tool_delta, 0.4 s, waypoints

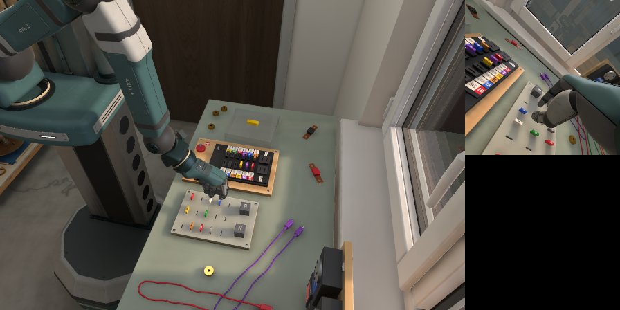R -50 761 557, 8 100 -3, 95 -9 -30, 4, tips 15 33 124, 15 61 125, 7 43 74. Base. Camera 1533, 0 73 68, 100 1 0

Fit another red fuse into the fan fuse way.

R506424517500500501499t500500500i500500500m500500500 B500500500
